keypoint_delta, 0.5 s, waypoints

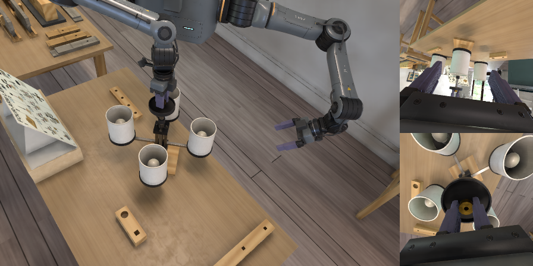R -46 754 747, 0 100 0, 38 0 93, 27. L 419 835 687, -78 62 7, -10 0 -100, 94. Base. Camera 1145, 10 77 63, 99 -12 0

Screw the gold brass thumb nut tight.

R500502500465500509533500491 L500500500499500496500500505 B500500500
